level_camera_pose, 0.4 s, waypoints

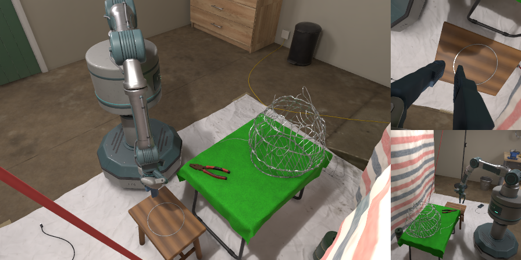R -177 984 686, -1 100 1, 69 1 -73, 24. Camera 1394, 0 67 74, 100 0 0
R456746422499600501569501427024

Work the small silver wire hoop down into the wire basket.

R457770419500600500566500425024
